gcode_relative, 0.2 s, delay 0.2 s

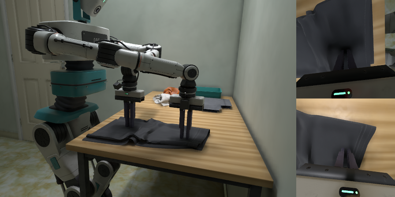R 614 -77 797, 0 0 -100, 100 -4 0, 13. L 350 -51 797, 0 0 -100, -100 4 0, 13. Base. Camera 740 -836 1120, -35 91 -22, 93 36 2

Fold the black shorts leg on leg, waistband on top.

T1 G91 G1 X-0.5 Y-0.5 Z-2.3
